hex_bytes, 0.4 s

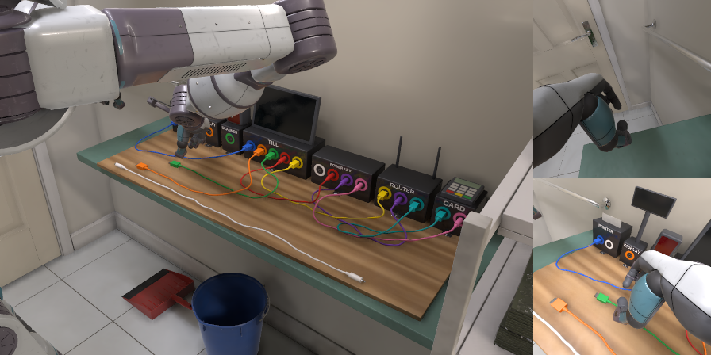R -236 662 1275, -28 95 13, 39 -1 92, 13, tips 24 35 133, 26 82 135, 8 54 93. L -521 620 1526, 14 96 24, 84 2 -54, 15, tips 24 -33 133, 26 -84 135, 9 -54 93. Base. Camera 730, 0 51 86, 100 0 0

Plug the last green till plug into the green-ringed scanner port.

80580280E8197FB7D3E39800800800800800800800800800800800800800800800DF5800800800800800800800800800800800800
